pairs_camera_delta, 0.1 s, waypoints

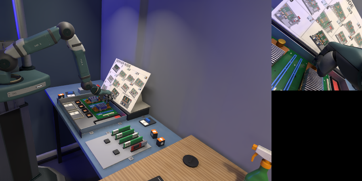R -206 89 1379, 14 85 52, 85 -37 37, 0, tips 21 44 80, 18 46 124, 6 44 75. Base. Camera 1548, 9 -91 -40

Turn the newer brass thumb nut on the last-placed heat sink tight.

position x=+5 y=+7 z=-6 rotation rx=+0.1 ry=-0.2 rz=-0.1 thumb thumb_x=+1 thumb_y=+1 thumb_z=+0 index index_x=-1 index_y=+2 index_z=+1 middle middle_x=+0 middle_y=+0 middle_z=+0 | base forward=+0 left=+0 turn_left=+0.0
